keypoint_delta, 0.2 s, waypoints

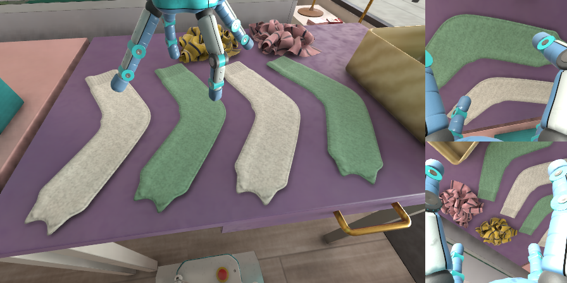R 286 -98 369, 0 100 0, -99 0 -14, 126, tips 0 -73 123, 72 0 123, 0 72 123, -72 0 123. L -28 137 231, -1 100 1, 54 1 -84, 99, tips 0 56 123, 95 0 110, 0 -56 123, -95 0 110. Base. Head -8 52. Camera 1076, 0 79 61, 100 0 0

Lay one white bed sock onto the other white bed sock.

R500500500m500500500r500500500 L522516485477499509523500490t500489500i501500499m500511500r499500499 B500500500
